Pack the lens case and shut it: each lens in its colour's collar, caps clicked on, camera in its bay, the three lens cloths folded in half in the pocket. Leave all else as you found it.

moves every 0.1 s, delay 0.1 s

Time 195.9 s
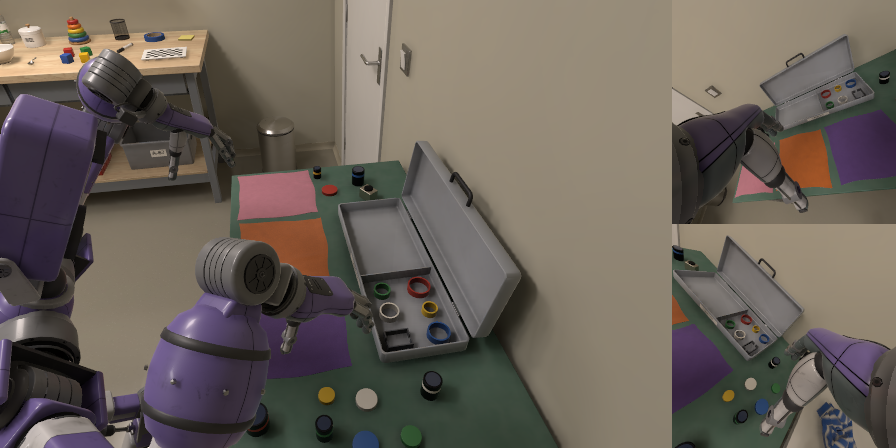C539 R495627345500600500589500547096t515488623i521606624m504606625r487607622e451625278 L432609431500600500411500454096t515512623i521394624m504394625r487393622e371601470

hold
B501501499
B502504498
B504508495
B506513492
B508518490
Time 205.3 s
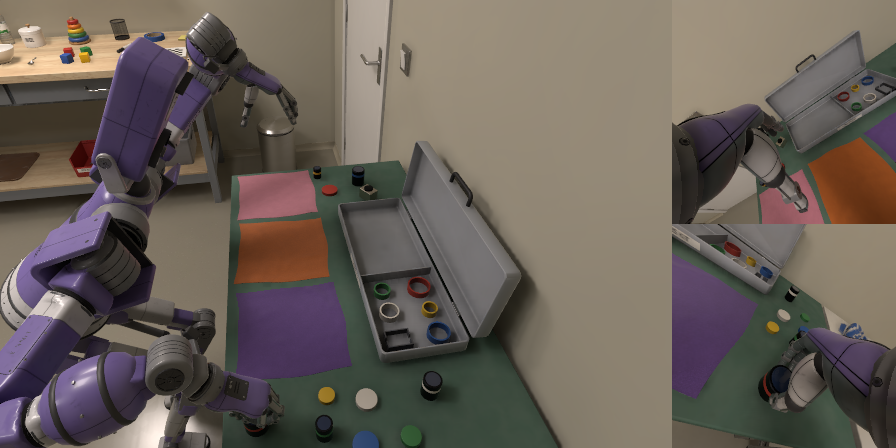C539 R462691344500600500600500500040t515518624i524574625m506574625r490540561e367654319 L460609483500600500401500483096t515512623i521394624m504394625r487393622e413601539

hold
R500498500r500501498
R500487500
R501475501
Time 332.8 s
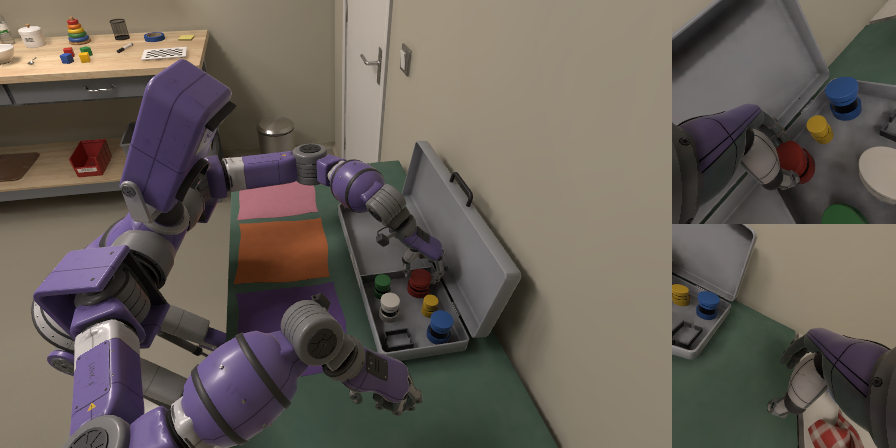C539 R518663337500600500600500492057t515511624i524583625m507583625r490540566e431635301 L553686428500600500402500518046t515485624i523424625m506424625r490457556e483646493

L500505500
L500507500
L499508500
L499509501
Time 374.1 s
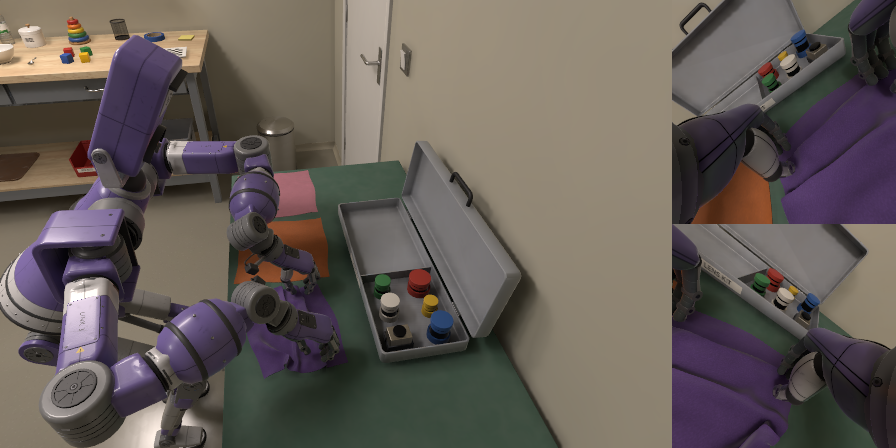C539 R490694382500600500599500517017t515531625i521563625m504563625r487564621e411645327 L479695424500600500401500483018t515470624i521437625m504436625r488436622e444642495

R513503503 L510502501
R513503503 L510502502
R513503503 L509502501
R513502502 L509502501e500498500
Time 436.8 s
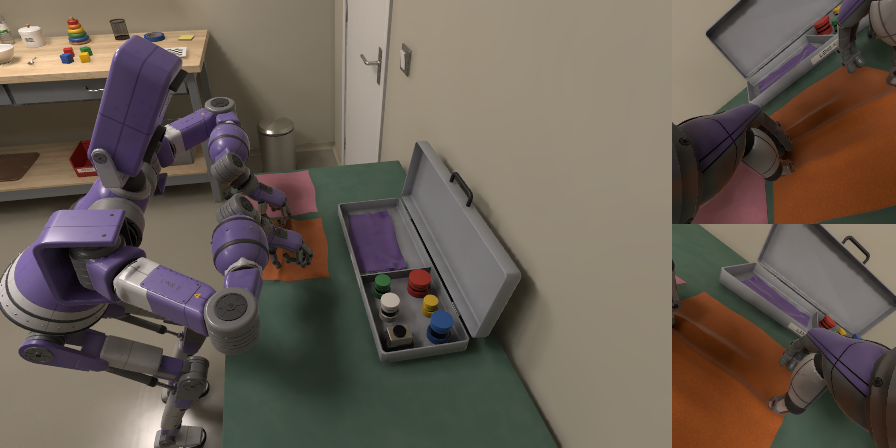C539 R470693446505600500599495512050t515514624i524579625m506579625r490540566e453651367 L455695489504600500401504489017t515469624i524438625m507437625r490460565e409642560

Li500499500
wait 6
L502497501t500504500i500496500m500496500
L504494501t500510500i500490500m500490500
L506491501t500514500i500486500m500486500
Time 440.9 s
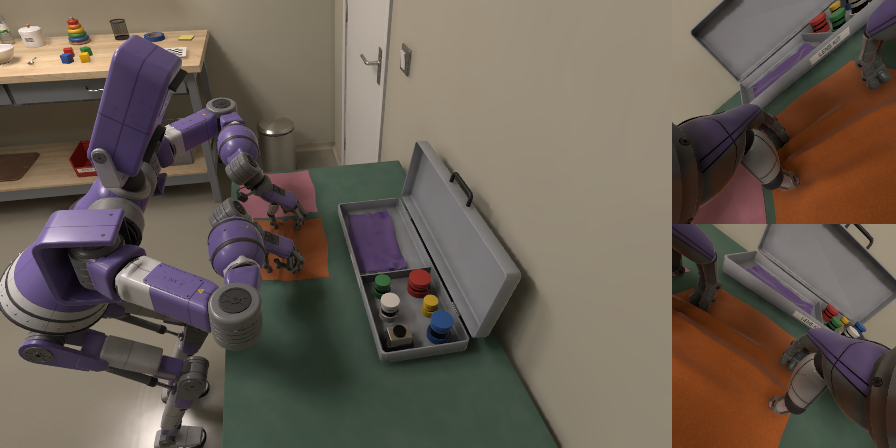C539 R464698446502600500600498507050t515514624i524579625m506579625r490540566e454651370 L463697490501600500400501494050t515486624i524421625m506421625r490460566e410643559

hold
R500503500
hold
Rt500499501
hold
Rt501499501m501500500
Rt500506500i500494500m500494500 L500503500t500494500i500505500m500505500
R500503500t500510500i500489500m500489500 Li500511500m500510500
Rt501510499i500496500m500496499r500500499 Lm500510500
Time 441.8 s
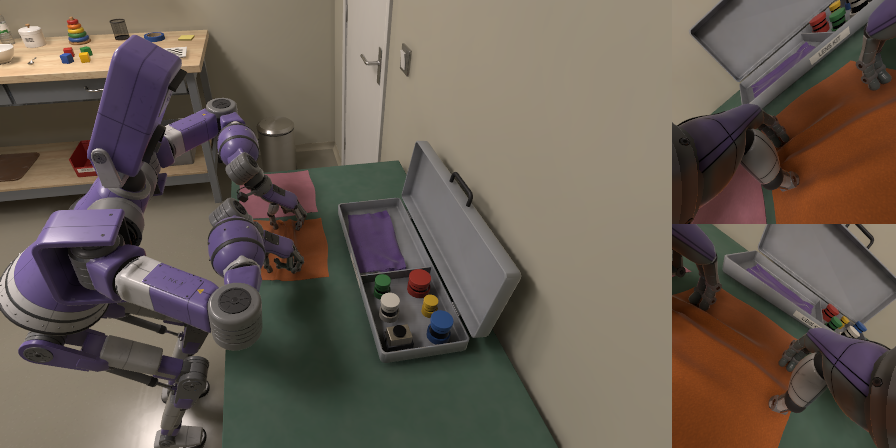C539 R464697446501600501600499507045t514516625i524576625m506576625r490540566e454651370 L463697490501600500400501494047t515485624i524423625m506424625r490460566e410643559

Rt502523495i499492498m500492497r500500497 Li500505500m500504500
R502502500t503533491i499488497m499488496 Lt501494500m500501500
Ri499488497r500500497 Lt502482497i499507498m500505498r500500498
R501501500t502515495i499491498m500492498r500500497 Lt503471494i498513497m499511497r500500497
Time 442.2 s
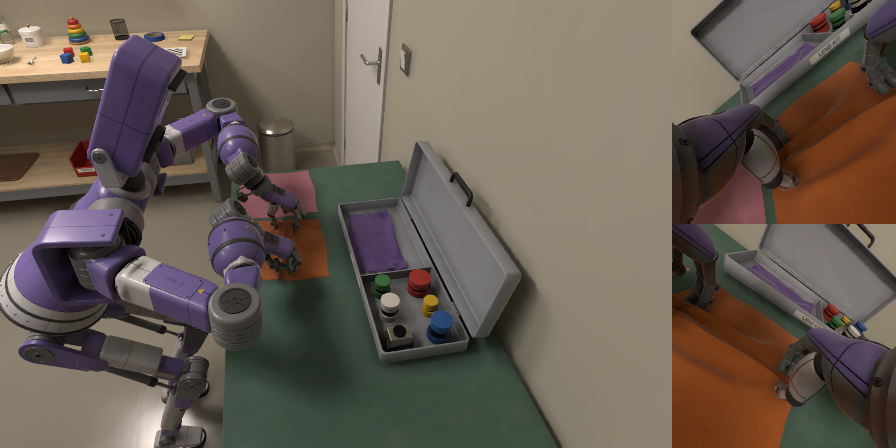C539 R464698446501600500600499507006t516542619i523563623m506563622r490540563e454651370 L463697490501600500400501494040t514485625i524429625m506431625r490460566e410643559

Rt498480507i501507503m501507504r500500504 Lt503468492i498514497m499511496r500500497
R501502500t498474508i501509503m501509504 Lt502479493i499510497m500510497r500500497
R500500500i502511503r500500504 L500500500t500492498i500507499m500506499r500500497
Ri502510502m500505501 Li500507499m500505500r500500497
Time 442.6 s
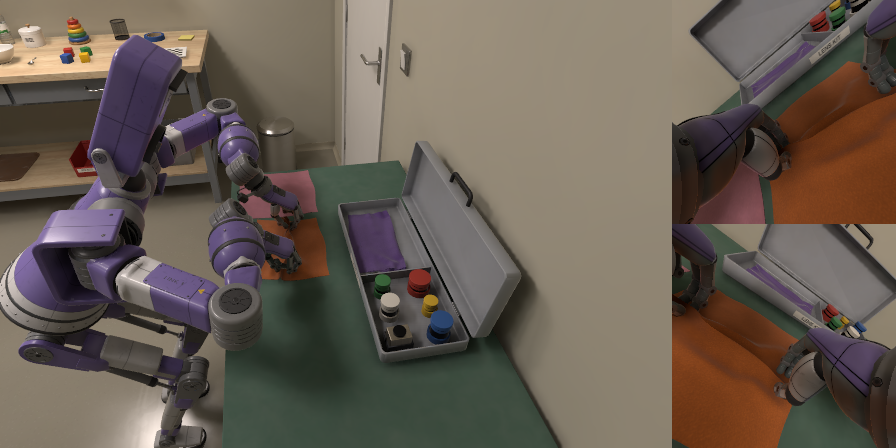C539 R464698446502600501600498507017t516533623i523564625m506566624r490540566e454651370 L463698490501600500400501494000t517457619i522441623m506443621r490460562e411643559

Rt499489502m500503501 Lt500494498i499508498m500505499r500500497
Rt499490501m500501500 Lt500491497i499509498m500507498r500499497
Rm500499500 Lt500490497i499510498m500507498
Rt499491501 Lt500494498i499508498m500505499r500499498
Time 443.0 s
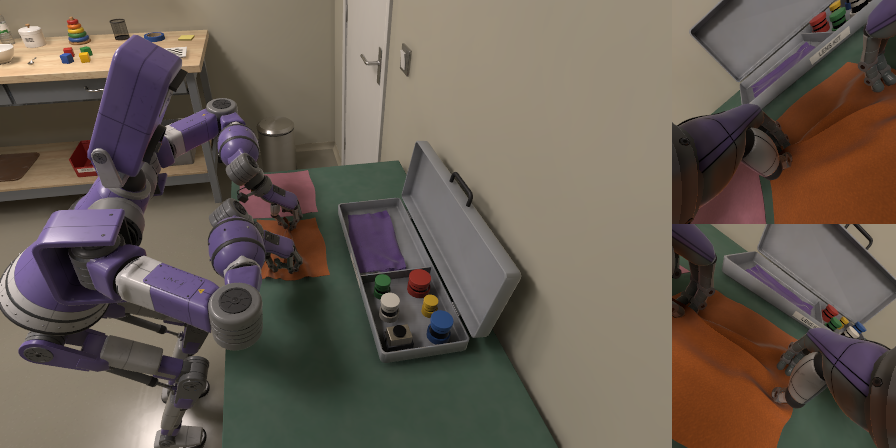C539 R464697446502600501600498507028t515527624i524571626m506569625r490540566e454651370 L463698490501600500400501494000t517458620i523443624m506445622r490459558e410643559

Rt499492501 Lt499496499i499507498m500504499r500499498
Ri500501500 Lt499499501i499505499m500503500
Lt499500501i500505499m499502500r500498499
Ri499500500 Lt499496499i500506498m499503499
Ri499499500 Lt499494498i499507498m500504499
Lm500504499
Rt499493502i500498500
hold
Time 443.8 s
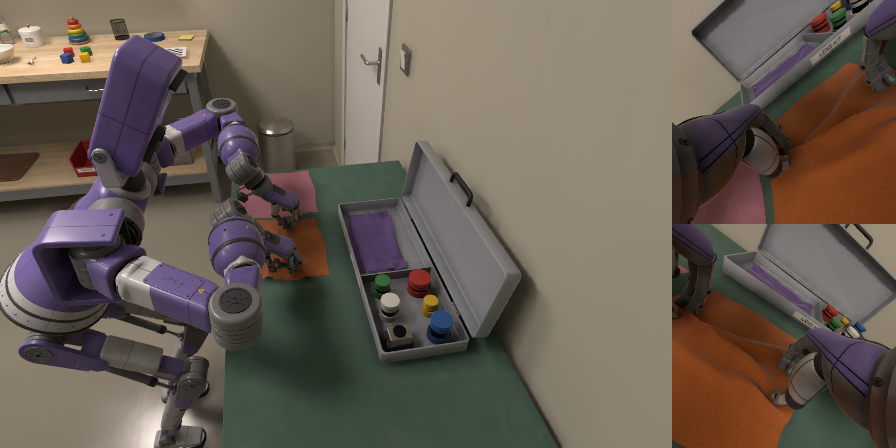C539 R464697446502600501600498507029t515525624i524570626m506568625r490540566e454651370 L464697490502600500400502494000t517460622i523445625m506447624r490456555e410643559

hold
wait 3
R499501500
R499498500499500501500t500493500
R500495500
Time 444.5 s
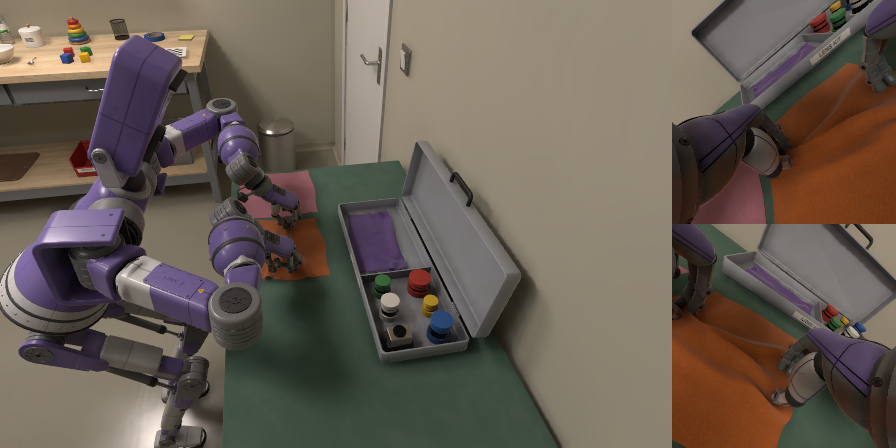C539 R464697446501600500600499507030t515523625i524569626m506568625r490540566e455651370 L464697490502600500400502494000t517460622i523445625m506447624r490456555e410643559

R500494501t500500499
R501495501t500505499
Rt500506499
hold
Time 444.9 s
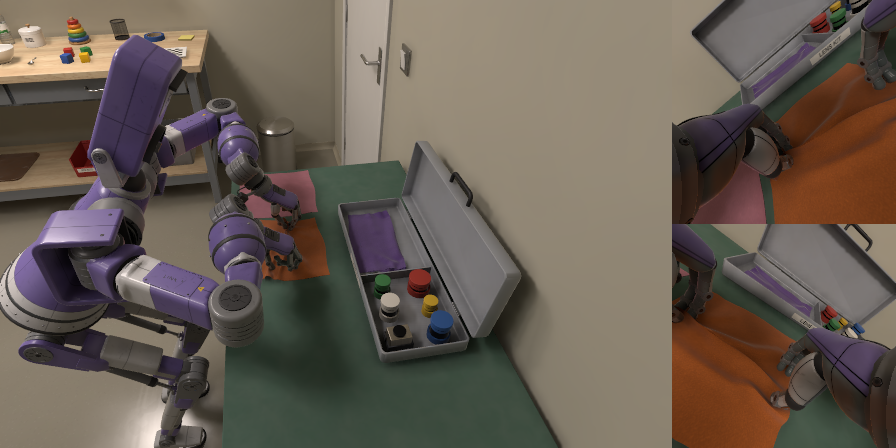C539 R464695446501600500600499507031t515522624i524569626m506568625r490540566e455649370 L464697490502600500400502494000t517460622i523445625m506447624r490456555e410643559

Rt500502500
Rt500497500i500503499m500504500
R501500501500500501500t500491500i500509499m500509500
R502500502t500489500i500511500m500511500
R503499503500500501500
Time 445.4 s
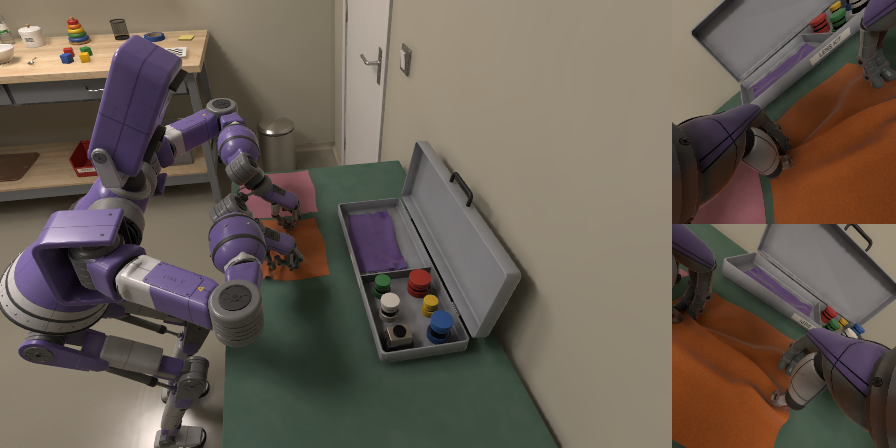C539 R464695446500600500600500507036t515521624i524572625m506573625r490540566e455649370 L464697490502600500400502494000t517460622i523445625m506447624r490456555e410643559

R504499503500500502500
R504501503
R504503502
R502505501
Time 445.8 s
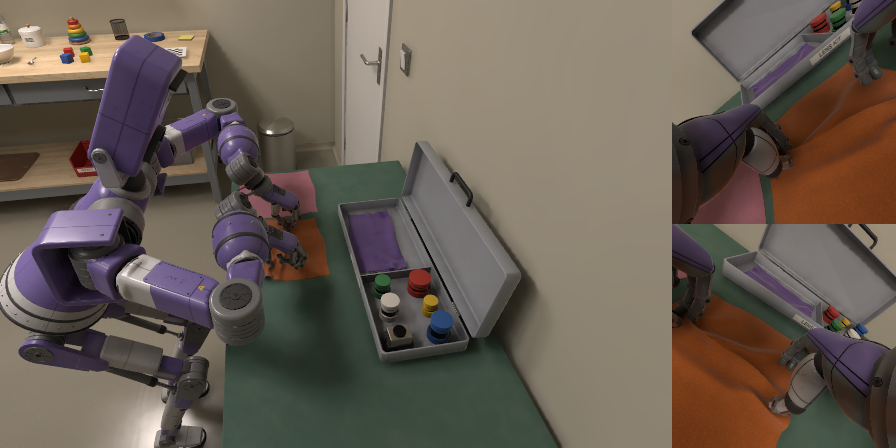C539 R466695447498600500600502507051t515514624i524580626m506580625r490540566e455649371 L464697490502600500400502494000t517460622i523445625m506447624r490456555e410643559

R500505500
R500505500
hold
R500502500
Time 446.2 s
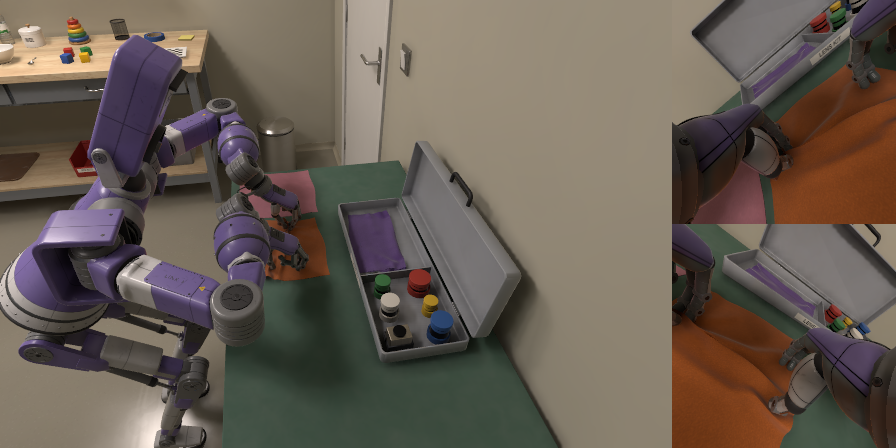C539 R466697447498600500600502507051t515514624i524580626m506580625r490540566e455650371 L464697490502600500400502494000t517460622i523445625m506447624r490456555e410643559

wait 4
R500501500
R500502500
R500503500
hold
L499502500
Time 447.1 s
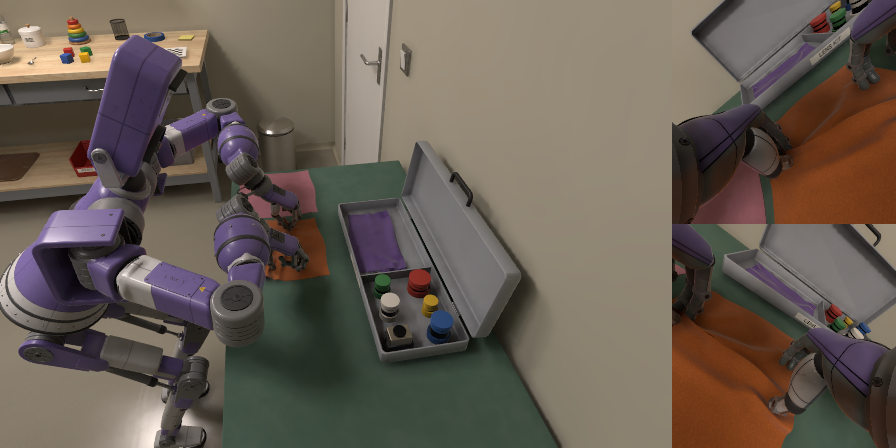C539 R466697448499600500600501507051t515514624i524580625m506580625r490540566e455651371 L464697490502600500400502494000t517460622i523445625m506447624r490456555e410643559

R500504500
hold
hold
R499503500m500501501
Ri500501500
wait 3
R500503500500500500500
R500504500
R499504500500500500500
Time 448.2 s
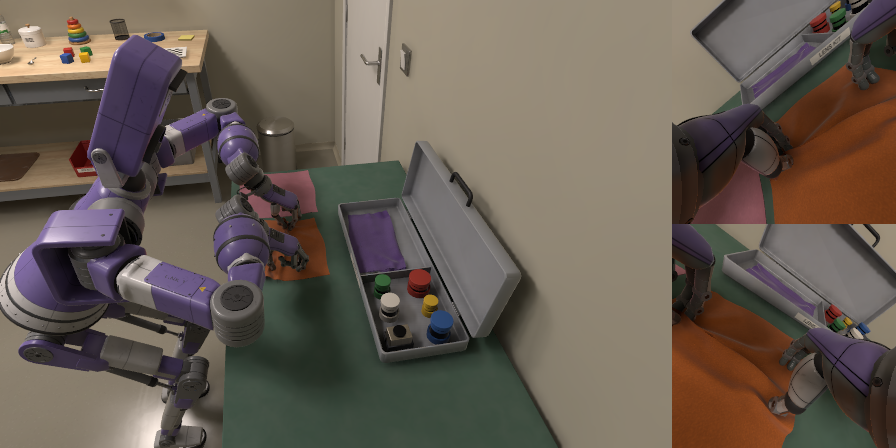C539 R466697448500600500600500507052t515513624i524580625m506580625r490540566e455651371 L463697490502600500400502494000t517460622i523445625m506447624r490456555e410643559

R499503500
Rm500501501
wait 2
R500504500
hold
R500503500500500500500
Rt501500501
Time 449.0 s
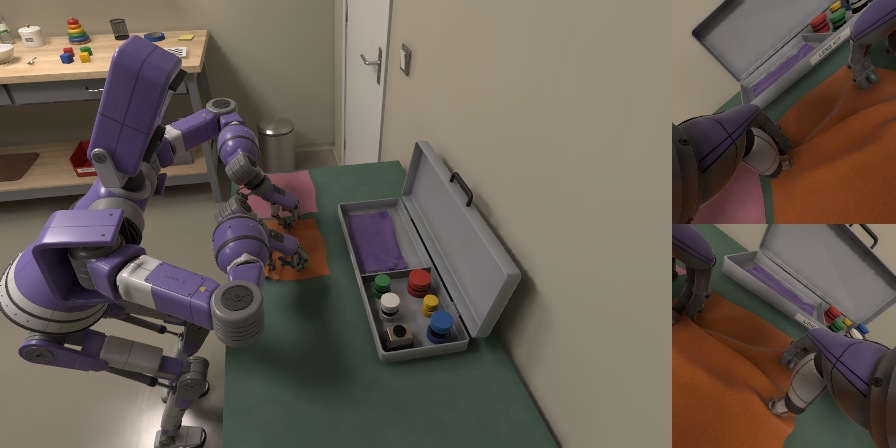C539 R466698448500600500600500507052t515513624i524580625m506580625r490540566e455651371 L463697490502600500400502494000t517460622i523445625m506447624r490456555e410643559

R500504500
R500504500m501502500
Rt501499500
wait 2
Rt501505500i500494500m500495500
R500503500t500511500i500489500m500489500
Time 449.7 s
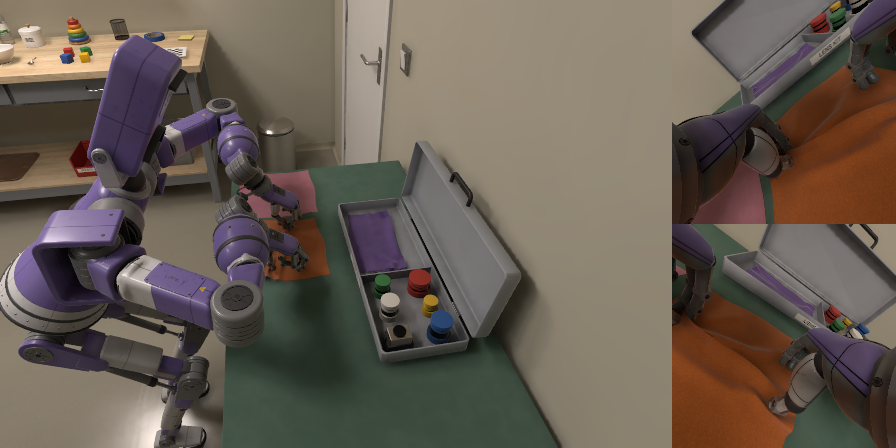C539 R466698448500600500600500507052t515514625i524581625m507581625r490540566e455651371 L463697490502600500400502494000t517460622i523445625m506447624r490456555e410643559

Rt500512500i500488500m500488500
Rt501500500i500488500m500487500
Rt501498499i500495500m500489500
Ri500494500m500494500
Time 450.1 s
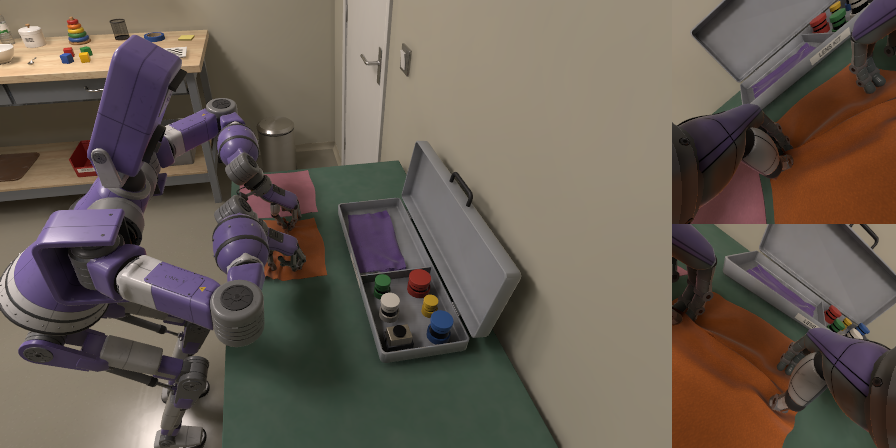C539 R466697448500600500600500507037t514516625i524567626m507569626r490540566e455651371 L463697490502600500400502494000t517460622i523445625m506447624r490456555e410643559

Rt501503500i500499500m499499500
Rt501511499i499496499m499496498r500500499
R498504500t501519497i499492497m499492496r500500497
Rt501524495i499489496m500490496
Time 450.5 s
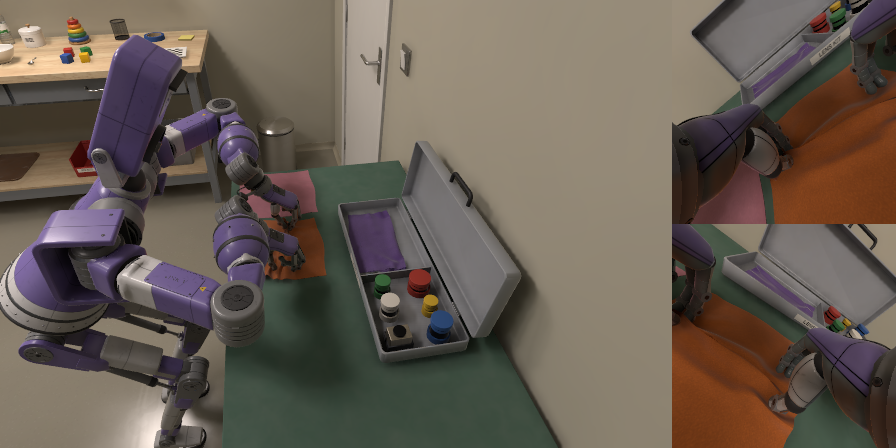C539 R466698448501600500600499507031t515517624i523563625m506563625r490540566e455651371 L463697490502600500400502494000t517460622i523445625m506448624r490456555e410643559

Ri499492498m500493498r500500497
Rt501514497i499495499m500495499r500500497
R501501500t501507499i499495500m500496500r500500497
R500502499t501505499m500495499r500500497
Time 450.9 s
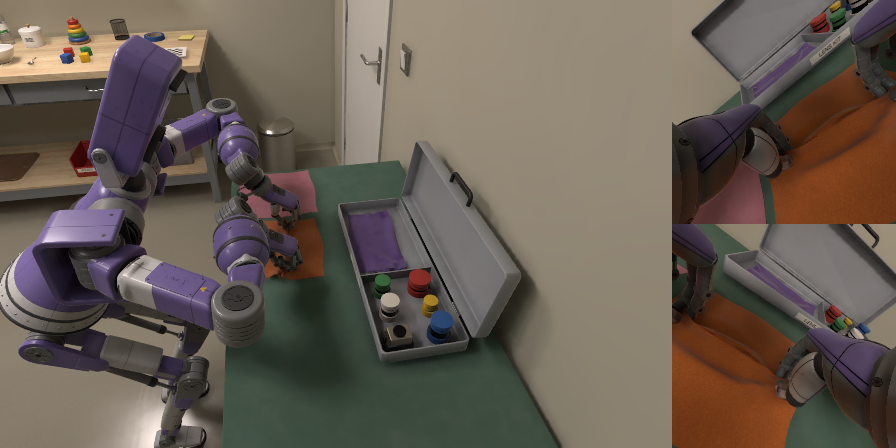C539 R466698448500600500600500507001t516538620i522553622m506555622r490540562e455651372 L463697490502600500400502494000t517460622i523445625m506448624r490456555e410643559

R500503499t501506498i500494499m500495499r500501497
R500504499t500504499i500495499m500496500r500501497
Rt500501500i500496500m500498501
Rt500500501i500498501r500501498
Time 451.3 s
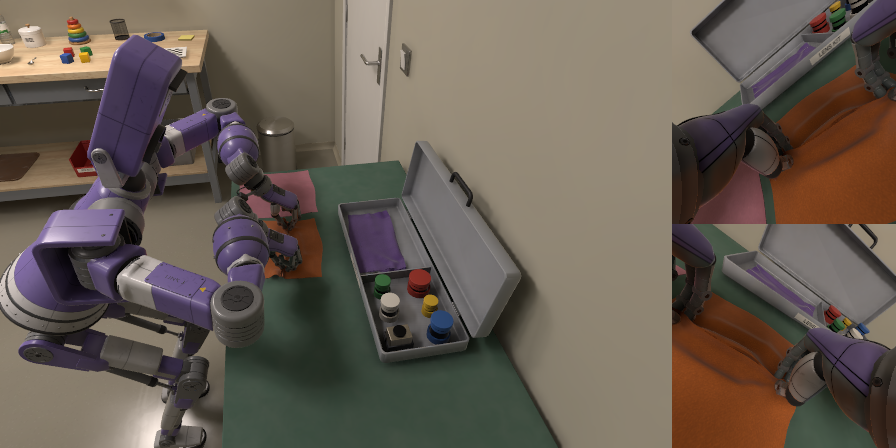C539 R466698448501600500600499506000t516537621i523551623m506552623r490541558e455651371 L463697490502600500400502494000t517460622i523445625m506448624r490456555e410643559

R499504500t500499501m500499501
Rt500499501r500501501
R499504500t500499501r500500502
Rt499498501m500500501r500499503
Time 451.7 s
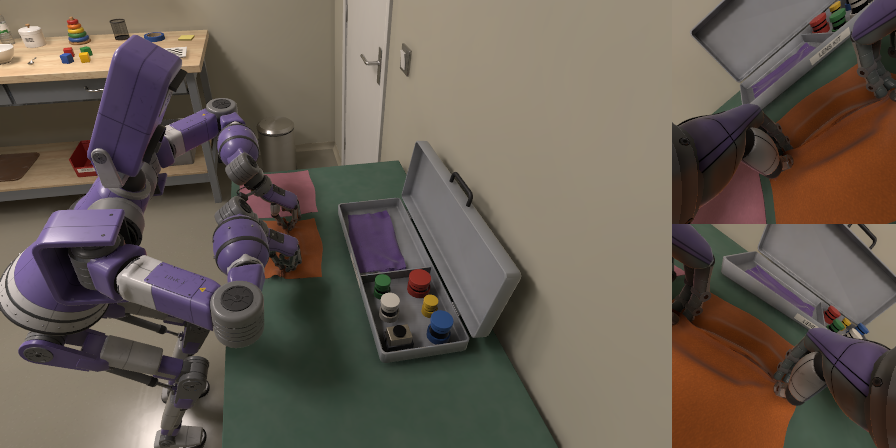C539 R466698448501600500600499506000t516535623i523550624m506551624r490542557e455651371 L463697490502600500400502494000t517460622i523445625m506448624r490456555e410643559

Rr500499504
Ri501500501
R498504500r500500503
hold
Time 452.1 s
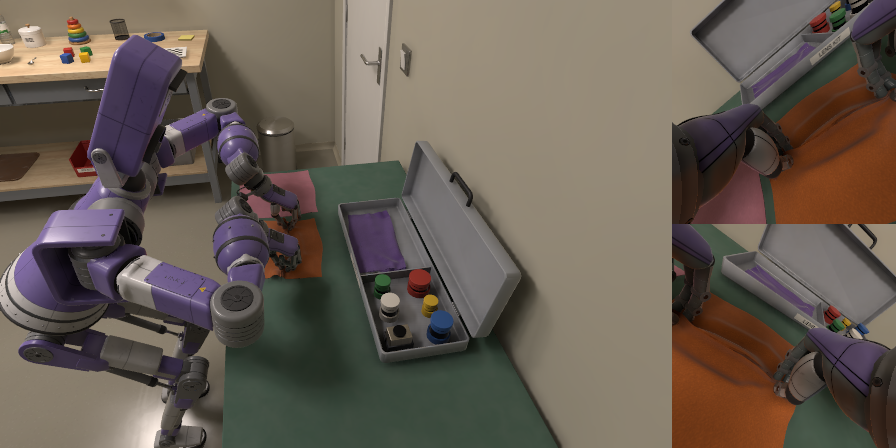C539 R467698448501600500600499506001t516534623i523549625m506550625r490541561e455651371 L463697490502600500400502494000t517460622i523445625m506448624r490456555e410643559

Ri500499500r500499502
R499504500
hold
Rm500499500r500500501
Rt500503500i500499500m500498500
Rt501507499i499497499m500496499r500501499
Rt501511497i499495498m499494497r500500497
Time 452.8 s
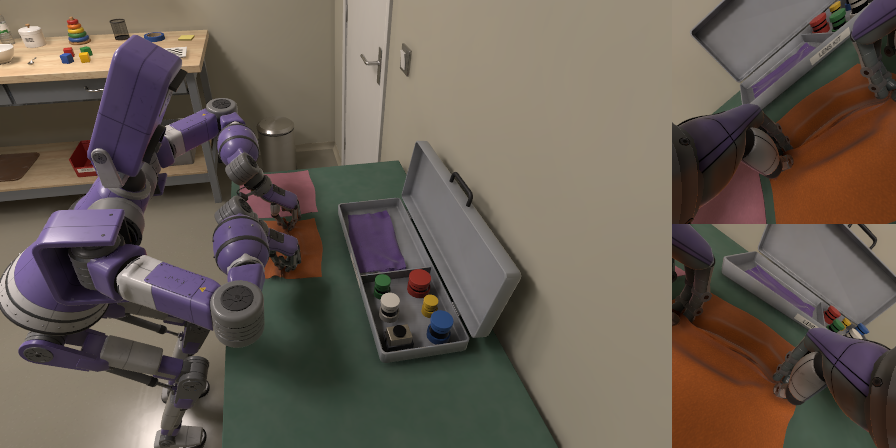C539 R466698448501600500600499506001t515533624i523548625m506550625r490540564e455651371 L463697490502600500400502494000t517460622i523445625m506448624r490456555e410643559

R499503500t501511497i498494498r500500497
Rt501511497r500500497
Rr500500497
Rm500496499
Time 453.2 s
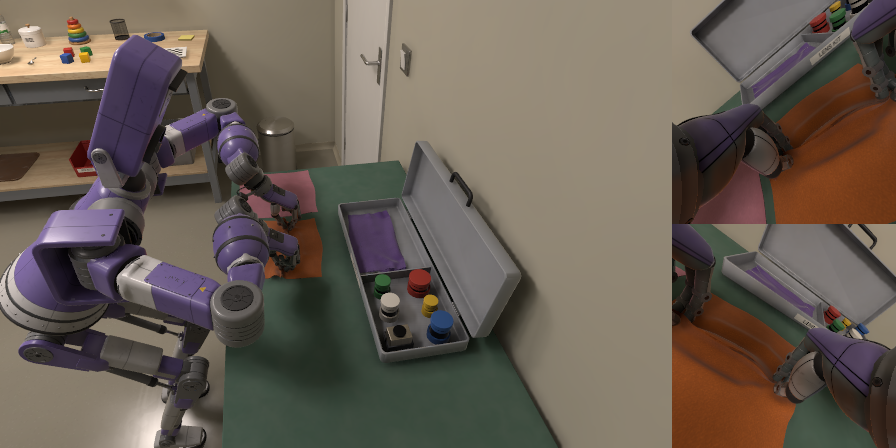C539 R466697448501600500600499506000t515535624i523548625m506547624r490541561e455651371 L463697490502600500400502494000t517461622i523445625m506448624r490456555e410643559

Rr500501497
hold
Rt501511497i499494498m500496498
Rr500501499
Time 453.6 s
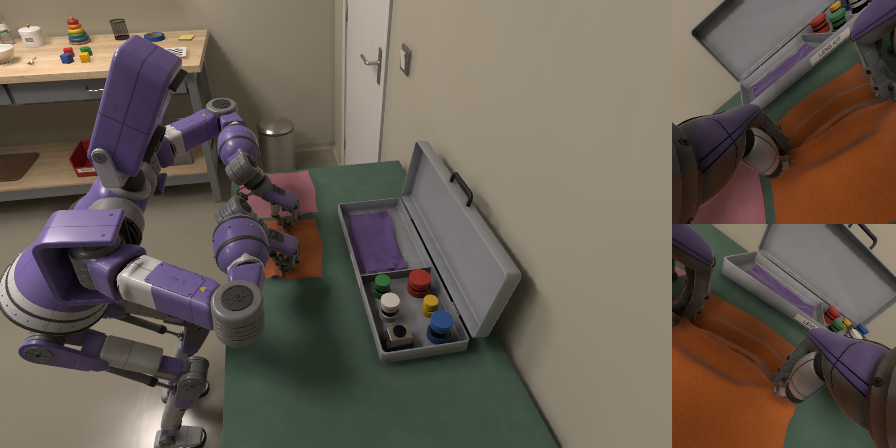C539 R466697448501600500600499506000t515535624i523547625m506547624r490542557e455651371 L463697490502600500400502494000t517460622i523445625m506448624r490456555e410643559

Rt501512497
Rm499495498r500501499
L500501500
R499501500t501512496 L500500500
R499499500 L500498500
R499496500 L500495500
R500494500 L500493500
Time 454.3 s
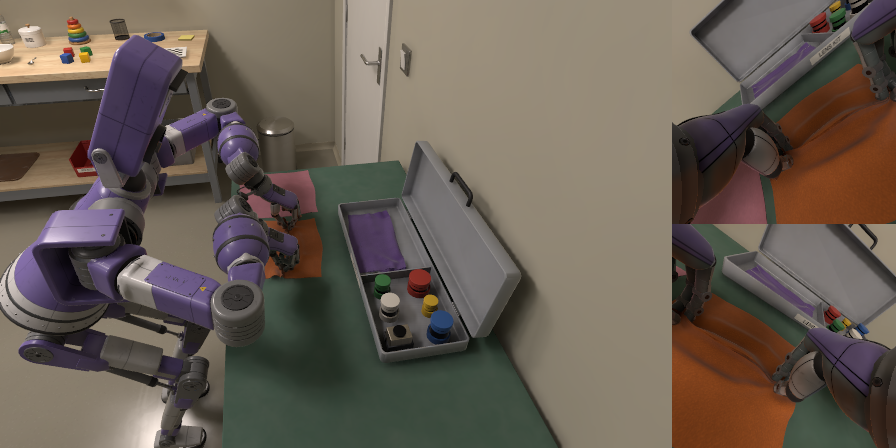C539 R466697448500600500600500507000t516536624i524548625m505547625r490543556e455651371 L463697490501600500400501494000t517460622i523445625m506448624r490456555e410643559

R500492500 L500493500t500493498
R500492500 L500493500
R500492500 L500493500i499506498
R500493500 L500493500m500504498
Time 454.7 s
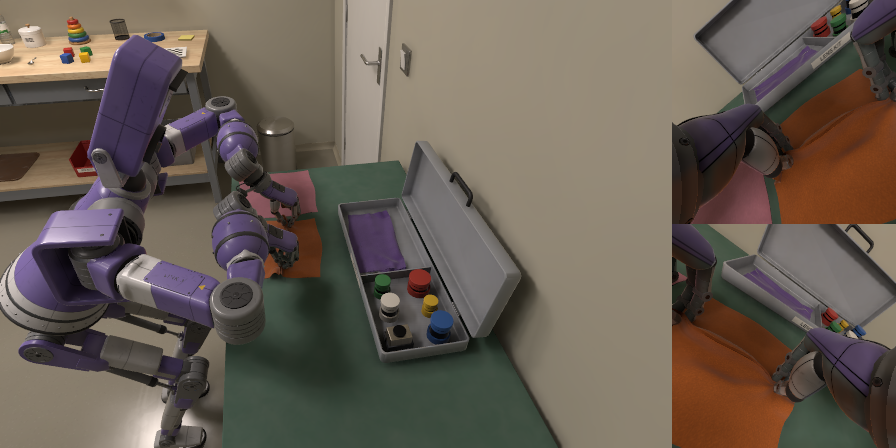C539 R466694448500600500600500507000t516536624i524547625m505547625r490543556e455649372 L463694490501600500400501494000t517460623i523445625m506448624r490456555e410641559

R501493500 L500493500
R500493500 L500493500
R500492500 L500493500t500492498
R500492500 L500494500
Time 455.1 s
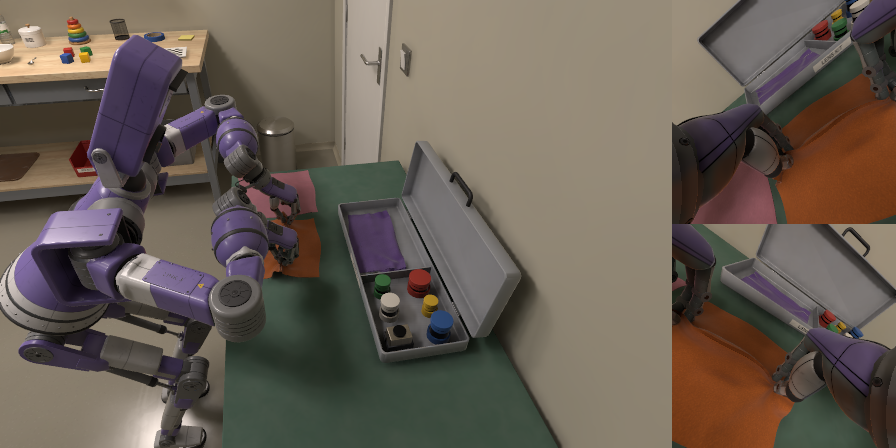C539 R466691448500600500600500507000t516536624i524547625m505547625r490543556e455647372 L463691490501600500400501494000t517460623i523446625m506448624r490456555e410640559

R500493500 L500494500
R500494500 L500495500i499507498
R500496500 L500496500
R500497500 L500497500m499505498
